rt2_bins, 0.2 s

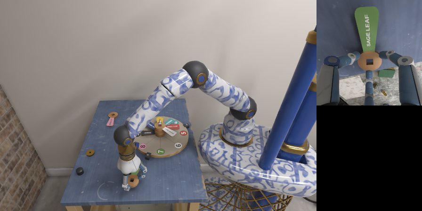R 460 364 39, -1 0 -100, -90 44 1, 51, tips 0 -32 145, 29 17 146, -30 17 146. Base. Camera 173 814 784, 27 -77 -58, -95 -32 -2

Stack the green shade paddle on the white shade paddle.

0 126 102 148 127 128 70 191 128 128 128 128 128 128 128 128 128 128 128 128
